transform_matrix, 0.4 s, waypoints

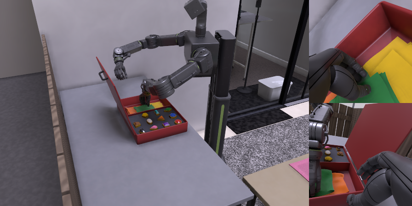R 545 -51 191, -38 39 -84, 31 91 28, 40, tips 12 13 105, 17 66 105, 3 65 105, -10 66 102, -23 68 92. L 397 52 26, -5 15 -99, -31 94 16, 15, tips 13 -25 104, 18 -53 106, 3 -53 105, -11 -53 102, -23 -55 92. Base. Camera 422 1612 951, -4 -86 -51, -100 6 -2
right matrix: -0.872 0.307 -0.381 0.545 0.152 0.910 0.386 -0.051 0.465 0.279 -0.840 0.191; gripper: 0.040; thumb: 0.012 0.013 0.105; index: 0.017 0.066 0.105; middle: 0.003 0.065 0.105; ring: -0.010 0.066 0.102; little: -0.023 0.068 0.092
left matrix: -0.948 -0.314 -0.054 0.397 -0.319 0.936 0.150 0.052 0.004 0.160 -0.987 0.026; gripper: 0.015; thumb: 0.013 -0.025 0.104; index: 0.018 -0.053 0.106; middle: 0.003 -0.053 0.105; ring: -0.011 -0.053 0.102; little: -0.023 -0.055 0.092
base: 0.000 0.000 0.000

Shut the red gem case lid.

right thumb: 0.013 0.013 0.104
left matrix: -0.948 -0.314 -0.055 0.392 -0.319 0.936 0.150 0.054 0.004 0.160 -0.987 0.023; ring: -0.011 -0.052 0.102
